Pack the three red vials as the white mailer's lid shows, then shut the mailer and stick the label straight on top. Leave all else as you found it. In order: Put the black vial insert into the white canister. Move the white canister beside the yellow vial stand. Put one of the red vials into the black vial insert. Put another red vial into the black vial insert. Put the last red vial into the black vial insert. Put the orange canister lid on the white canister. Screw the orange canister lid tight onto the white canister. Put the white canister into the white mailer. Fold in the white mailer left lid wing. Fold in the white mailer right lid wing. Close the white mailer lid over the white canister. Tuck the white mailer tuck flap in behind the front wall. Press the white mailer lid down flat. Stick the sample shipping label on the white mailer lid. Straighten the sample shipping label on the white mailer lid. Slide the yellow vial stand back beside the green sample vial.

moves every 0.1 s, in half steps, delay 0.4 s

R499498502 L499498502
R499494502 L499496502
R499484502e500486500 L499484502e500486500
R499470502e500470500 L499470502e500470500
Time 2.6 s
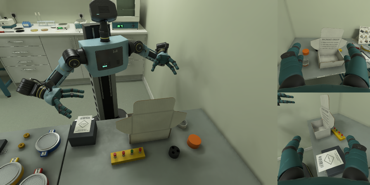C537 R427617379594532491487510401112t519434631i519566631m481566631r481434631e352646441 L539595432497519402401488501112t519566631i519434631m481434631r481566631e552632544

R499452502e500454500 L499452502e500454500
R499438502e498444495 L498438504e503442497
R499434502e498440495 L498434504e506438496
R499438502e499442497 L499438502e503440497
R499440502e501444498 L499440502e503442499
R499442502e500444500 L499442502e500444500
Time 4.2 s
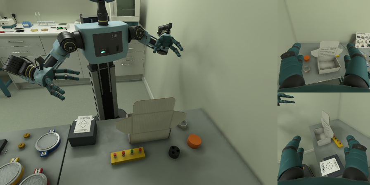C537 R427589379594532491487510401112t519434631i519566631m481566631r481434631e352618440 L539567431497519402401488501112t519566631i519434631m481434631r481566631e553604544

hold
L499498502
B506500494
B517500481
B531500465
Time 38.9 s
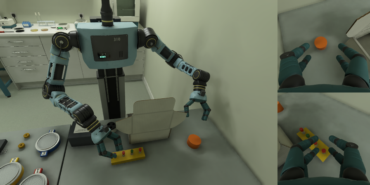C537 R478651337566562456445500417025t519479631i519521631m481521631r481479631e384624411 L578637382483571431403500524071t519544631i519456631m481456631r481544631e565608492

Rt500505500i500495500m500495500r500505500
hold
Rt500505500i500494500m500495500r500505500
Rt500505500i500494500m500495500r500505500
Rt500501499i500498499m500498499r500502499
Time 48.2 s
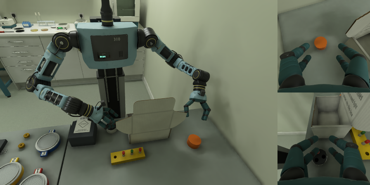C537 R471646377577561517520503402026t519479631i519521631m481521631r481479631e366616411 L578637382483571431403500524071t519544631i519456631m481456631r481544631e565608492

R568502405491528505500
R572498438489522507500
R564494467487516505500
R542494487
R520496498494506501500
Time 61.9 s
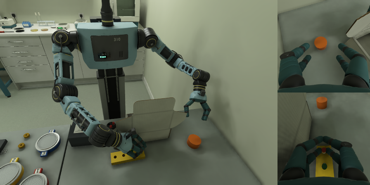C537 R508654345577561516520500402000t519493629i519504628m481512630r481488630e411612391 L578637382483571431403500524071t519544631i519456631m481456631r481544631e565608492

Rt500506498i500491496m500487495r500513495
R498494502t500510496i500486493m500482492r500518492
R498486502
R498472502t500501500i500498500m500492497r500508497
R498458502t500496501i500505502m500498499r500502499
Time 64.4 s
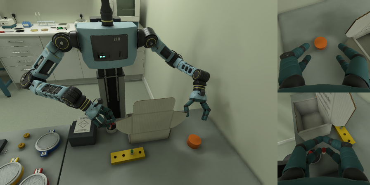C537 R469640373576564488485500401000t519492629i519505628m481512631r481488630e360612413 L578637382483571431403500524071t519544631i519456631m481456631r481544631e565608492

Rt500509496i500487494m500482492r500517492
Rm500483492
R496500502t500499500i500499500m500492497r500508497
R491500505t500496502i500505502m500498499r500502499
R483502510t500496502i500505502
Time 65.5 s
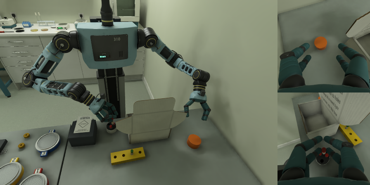C537 R469641381577562485481500402003t519489630i519509629m481513630r481487630e357612420 L578637381483571431403500524071t519544631i519456631m481456631r481544631e565608492

Rt500496501i500505502m500498499r500502499
R498506502t500496501i500505502
Rt500498501
Rt500503499i500496498m500490496r500510496
Rt500509497i500488494m500484493r500517493
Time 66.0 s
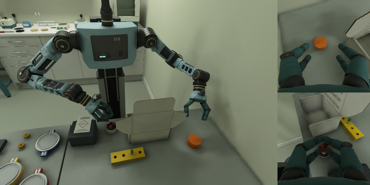C537 R464644384577562485481500402000t519493628i519505627m481512630r481488630e351608423 L578637382483571431403500524071t519544631i519456631m481456631r481544631e565608492

Rt500509496i500486493m500483492r500517492
Rt500506497i500490495m500483492
R500504502t500501500i500498499m500491496r500509497
R500508502t500495502i500505502m500498499r500502500
R500512502
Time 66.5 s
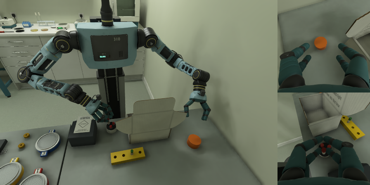C537 R464645384577562485481500402000t519492628i519505627m481512630r481488630e351608423 L578637382483571431403500524071t519544631i519456631m481456631r481544631e565608492

R498514502t500497501
R498514502t500503499i500496499m500491497r500509497
R498514502t500509496i500488495m500484493r500516493
R498514500t500509496i500487494m500482492r500517492
R498514500
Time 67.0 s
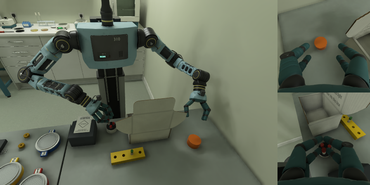C537 R464646384577562485481500402002t519489630i519507628m481513630r481487631e352608423 L578637382483571431403500524071t519544631i519456631m481456631r481544631e565608492

R498514502t500499500i500501500m500493497r500507497
R500514502t500496502i500506502m500498499r500502499
R500516502
R498516502t500499501i500502501m500496499r500504499
R498514500t500505498i500493497m500488495r500512495
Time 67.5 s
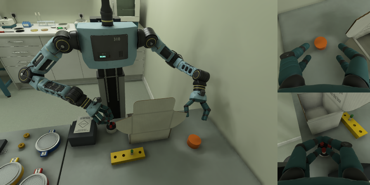C537 R464650383577562485481500402000t519493628i519504627m481512630r481488630e352609424 L578637382483571431403500524071t519544631i519456631m481456631r481544631e565608492

R498512502t500510496i500486494m500482492r500518492
Ri500487494r500517492
Rt500505498i500492496m500485493r500515493
Rt500498501i500502501m500495498r500505498
Rt500495501i500506502m500498499r500502499
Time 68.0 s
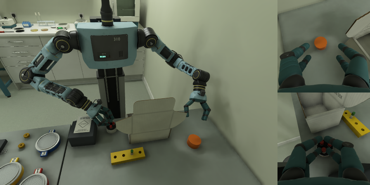C537 R464653384577562485481500402001t519490630i519507629m481513630r481488630e352610424 L578637382483571431403500524071t519544631i519456631m481456631r481544631e565608492

Rt500496501
Rt500499500i500501500m500495498r500504498
Rt500506498i500492496m500487495r500512495
Rt500507497i500490495m500486494r500513494
Rt500502499i500497499m500492497r500508497
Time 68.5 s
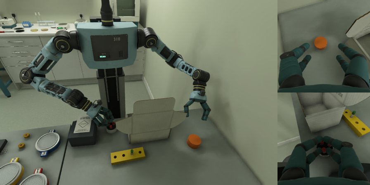C537 R464654384577562485481500402001t519490630i519507629m481513630r481488630e353610425 L578637382483571431403500524071t519544631i519456631m481456631r481544631e565608492

Rt500493502i500508503m500501500r500499500
Rt500490503i500513504m500505501r500495501
Rm500506501r500494501
Rr500494501
R498498500m500505501r500494501 L500500498502500500500t500504500i500495500m500496500r500504500
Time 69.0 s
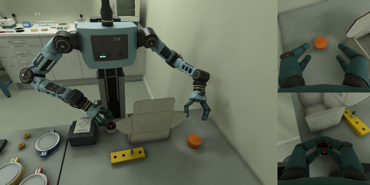C537 R464654384577562485481500402000t519492629i519505627m481512630r481488630e353610425 L578637381483571431403500524071t519544631i519456631m481456631r481544631e565608492

R498488500 L503506488510500499500
R498476500m500504501r500496501 L507516475523500497500i500496500m500496500r500504500
R500460502m500501500r500500501 L511528455541504493500
R500448502m500499500r500502500 L513538443556506487500
R500436502m500498500 L512542437567510482500
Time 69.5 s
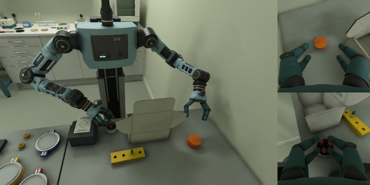C537 R464653384577562485481500402019t519482631i519517631m481517631r481482631e353610425 L578637381483571432403500524075t519546631i519455631m481455631r481545631e565608492

R496436498500502498500 L503542438571510478500
R488450486500504500500 L489538438571510476500
R474468469502510500500 L479532441565510476500
R455476442502518502500 L475524453553508478500
R438476416502528502500 L478514465536506484500
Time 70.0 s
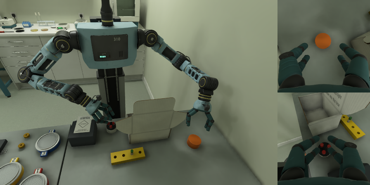C537 R464644383577562485481500402019t519482631i519517631m481518631r481482631e351608423 L581645372487590459404498527079t519548631i519452631m481452631r481548631e573603473

R426474398502534504500 L484506482519502490500
R419472389502536504500
R415470385500538502500 L496500500502500498500
R415470383500538502500
R417472387498538502500
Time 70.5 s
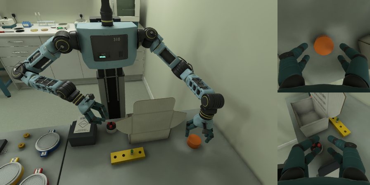C537 R456638373574563477470501405019t519482631i519517631m481518631r481482631e348603421 L578652363498600498405499532079t519548631i519452631m481452631r481548631e566600441

R424474396498534502500e493478487
R439478418498528500500
R458484445498520500500
R477492471
hold
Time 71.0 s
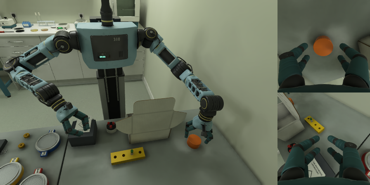C537 R439632349565565460447501415019t519482631i519518631m481518631r481482631e344594419 L578652362500600500405500532079t519548631i519452631m481452631r481548631e564599438

hold
hold
hold
hold
hold
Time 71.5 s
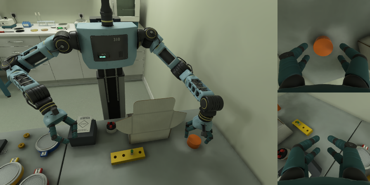C537 R432630339560564452438500422019t519482631i519518631m481518631r481482631e343592418 L578652362500600500405500532079t519548631i519452631m481452631r481548631e564599438

R502498504 L502500502
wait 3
L502510504
L502522504
L502536504
L502542502
L500540502
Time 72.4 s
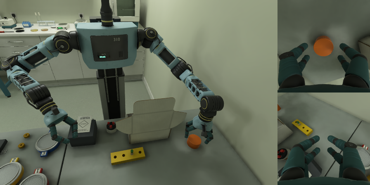C537 R433630339560564452438500422019t519482631i519518631m481518631r481482631e343592418 L578652362500600500405500532079t519548631i519452631m481452631r481548631e564599438

L500530502
L500516502
L500506502
hold
Lt500493500i500506500m500506500r500494500
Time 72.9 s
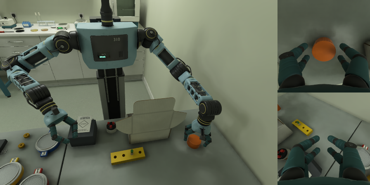C537 R433630339560564452438500422019t519482631i519518631m481518631r481482631e343592418 L578659362500600500405500532079t519548631i519452631m481452631r481548631e563601437

Lt500487500i500512500m500512500r500488500
Lt500488500i500512500m500512500
Lt500489500i500512500m500512500r500488500
Lt500495500i500505500m500505500r500495500
Lt500496500i500505500m500505500r500495500
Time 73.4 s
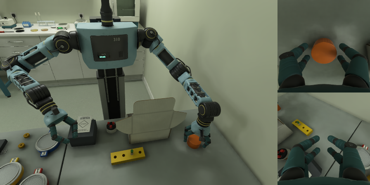C537 R432630339560564452438500422019t519482631i519518631m481518631r481482631e343592418 L578661362500600500405500532074t519544631i519454631m481454631r481546631e562602437

Lt500494499i500509499m500510499r500491499
Lt500481495i500529492m500530492r500471492
Lt500470489i500544481m500545481r500456481
Lt500470490m500545480
Lt499476493i500538485m500539485r500463485
Lt499480494i500533488m500534488r500468488
Lt499482496i500530491m500531491r500471491
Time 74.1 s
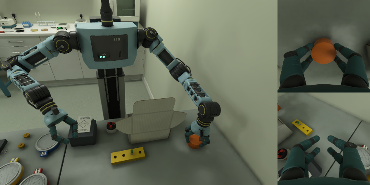C537 R432630339560564452438500422019t519482631i519518631m481518631r481482631e343592418 L578661362500600500405500532048t519532631i519468631m481466631r481533631e562602437

Lt499484496i500527492m500528492r500474492
Lt499484497i500526493m500527493r500475493
Lt499485497i500525493m500526493r500476493
hold
L500492502i500524493m500525493r500476494
L500482502
L501472512496500502500
L503468529492502503500
L503462559485506510500
L501448591476512515500
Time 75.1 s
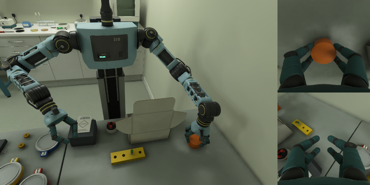C537 R432630339560564452438500422019t519482631i519518631m481518631r481482631e343592418 L578661362500600500405500532047t519531630i519468631m481467631r481532631e562602437

L484430613469522520500
L459418620469532524500
L425412608473542525500
L395416586479550524500
L372422561485552520500
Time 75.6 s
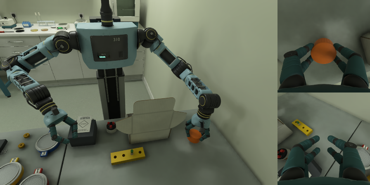C537 R432630339560564452438500422019t519482631i519518631m481518631r481482631e343592418 L579654369496600493406499534047t519531630i519468631m481467631r481532631e568603449

L358428541490552519500
L350434524492550515500
L345440514494548513500
L341448503495546509500
L337454495495542505500
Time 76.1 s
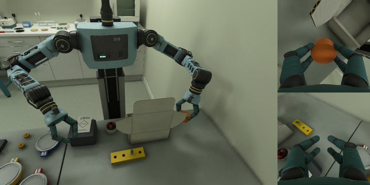C537 R433630340560564452438500422019t519482631i519518631m481518631r481482631e343593418 L564638389477595478420494559047t519531630i519468631m481467631r481532631e577596477

L334462486496540502500
L333470478496540498500
L332482472497540492500
L333494468498540486500e425516354
L337516464496540479500e415502357
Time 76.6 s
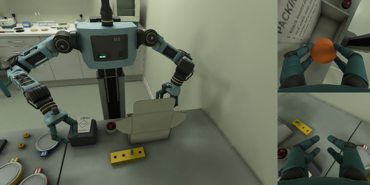C537 R433630340560564452438500422019t519482631i519518631m481518631r481482631e343593418 L532627391464592484444492582047t519531630i519468631m481467631r481532631e575600469

L344538461497540471500e412478358
L362566459501540462500e403474371
L386590458502540454500
L418598464501536456500
L447588473501528462500
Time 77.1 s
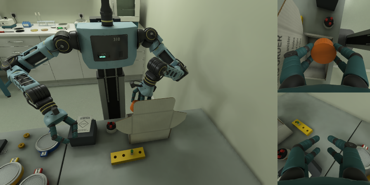C537 R432630339560564452438500422019t519482631i519518631m481518631r481482631e343592418 L499624386467594493468496595047t519531630i519468631m481467631r481532631e562606442

L472560484499520474500
L489532493
hold
hold
hold
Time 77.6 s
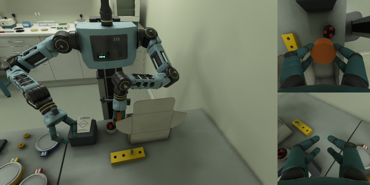C537 R432630339560564452438500422019t519482631i519518631m481518631r481482631e343592418 L478641378494600500493499600047t519531630i519468631m481467631r481532631e542602421

L500500502
L498500504
L487502510
L472504519
L454506529
